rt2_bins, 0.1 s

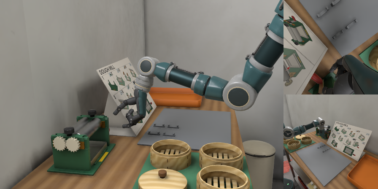R 477 -572 90, 82 -24 -52, -47 24 -85, 27, tips 15 18 124, 15 76 125, 7 44 74, -10 40 66, -21 39 60. Base. Camera 682 420 429, -27 -93 -24, -96 29 -3

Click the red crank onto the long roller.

0 117 131 137 128 128 128 170 128 128 128 128 128 128 128 128 128 128 128 128 128 128 128 128 128 128
